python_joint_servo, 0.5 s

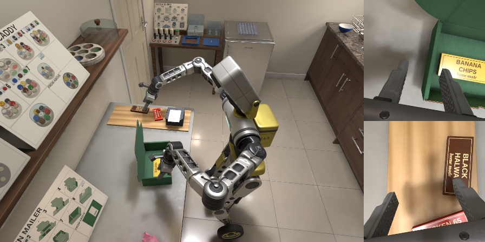R joints 109 63 -122 85 88 -48 25, 572 -407 127, 50 0 -87, 0 -100 0, 77. L joints 106 45 -106 115 76 -73 71, 475 162 156, 39 -1 -92, -3 -100 0, 44. Torso joints 440. Base. Camera 416 799 1156, -6 -70 -71, -100 9 0
right.servo_j([1.901, 1.096, -2.123, 1.488, 1.529, -0.846, 0.438])
right.gripper.move(0.077)
left.servo_j([1.845, 0.790, -1.848, 2.009, 1.325, -1.269, 1.236])
left.gripper.move(0.044)
torso.move(0.440)
base.move(0.000, 0.000, 0.000)

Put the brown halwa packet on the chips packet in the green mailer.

right.servo_j([1.830, 0.960, -2.133, 1.148, 1.597, -0.844, 0.519])
left.servo_j([1.846, 0.789, -1.848, 2.008, 1.326, -1.270, 1.235])
